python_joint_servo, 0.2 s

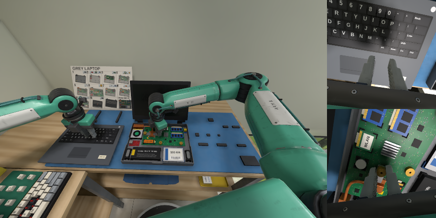R joints 93 30 -102 112 -91 80 -24, 502 -74 839, 0 -1 -100, -96 -27 0, 17. L joints 99 55 -100 115 94 -85 45, 521 255 896, 0 -1 -100, -26 -97 1, 26. Torso joints 541. Base. Camera 138 -18 1339, 73 -17 -66, -23 -97 0
right.servo_j([1.629, 0.519, -1.777, 1.953, -1.597, 1.392, -0.413])
right.gripper.move(0.017)
left.servo_j([1.724, 0.955, -1.744, 2.010, 1.634, -1.480, 0.785])
left.gripper.move(0.026)
torso.move(0.541)
base.move(0.000, 0.000, 0.000)

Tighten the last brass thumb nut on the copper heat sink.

right.servo_j([1.624, 0.522, -1.778, 1.959, -1.610, 1.387, 0.111])
right.gripper.move(0.000)
left.servo_j([1.721, 0.955, -1.746, 2.010, 1.630, -1.476, 0.786])
torso.move(0.543)
